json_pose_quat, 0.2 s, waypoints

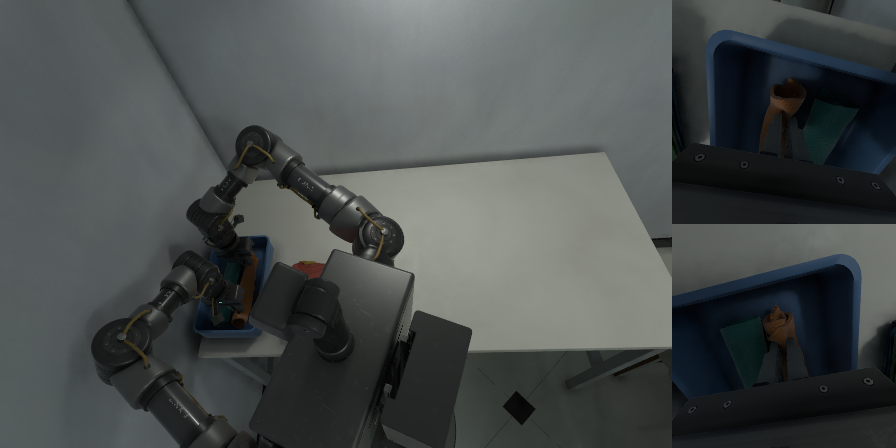R 525 -212 44, -7 -3 -100, -93 -37 8, 9. L 467 -64 44, -7 -3 -100, 93 37 -8, 8. Base. Camera -109 130 1074, 33 -46 -83, -91 -39 -14
{"right": {"position": [0.525, -0.212, 0.044], "rotation": [0.034, 0.827, -0.560, -0.021], "gripper": 0.009}, "left": {"position": [0.467, -0.064, 0.044], "rotation": [0.021, -0.560, -0.827, 0.032], "gripper": 0.008}, "base": [0.000, 0.000, 0.000]}

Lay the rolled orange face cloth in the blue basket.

{"right": {"position": [0.524, -0.213, 0.043], "rotation": [0.020, 0.828, -0.560, -0.014], "gripper": 0.008}, "left": {"position": [0.466, -0.065, 0.043], "rotation": [0.014, -0.561, -0.828, 0.018], "gripper": 0.007}}
